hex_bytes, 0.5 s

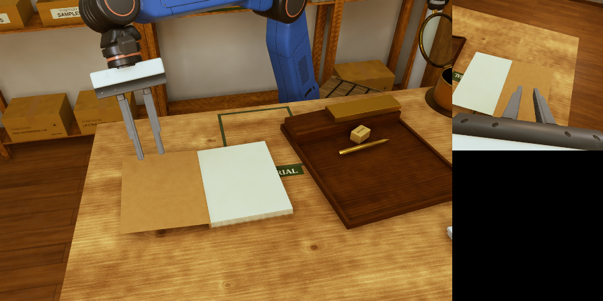R -169 473 557, 18 88 -44, -95 4 -30, 28. Camera 587, -3 65 76, 100 4 0

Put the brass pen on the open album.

8603DD8659116D93C0BF1
